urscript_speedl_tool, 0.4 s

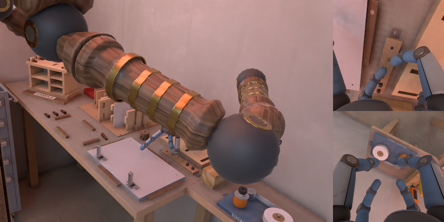R 344 530 843, 30 95 9, -33 1 94, 65, tips 0 -43 179, 43 0 179, 0 43 179, -43 0 179. L 108 782 1285, 0 100 0, -20 0 98, 19, tips 0 19 163, 146 0 157, 0 -19 163, -146 0 158. Base. Camera 822, 4 41 91, 99 -10 0

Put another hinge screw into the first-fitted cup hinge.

speedl(in_tool([0.000, 0.000, 0.000, 0.00, 0.00, 0.00]), a=5) # right
rq_move(169) # right
set_thumb([0.000, 0.000, 0.000]) # right
set_index([0.000, 0.000, 0.000]) # right
set_middle([0.000, 0.000, 0.000]) # right
set_ring([0.000, 0.000, 0.000]) # right
speedl(in_tool([-0.001, -0.001, 0.004, 0.00, 0.00, 0.00]), a=5) # left
rq_move(230) # left
set_thumb([0.000, 0.000, 0.000]) # left
set_index([0.000, 0.000, 0.000]) # left
set_middle([0.000, 0.000, 0.000]) # left
set_ring([0.000, 0.000, 0.000]) # left
set_base([0.000, 0.000, 0.000])
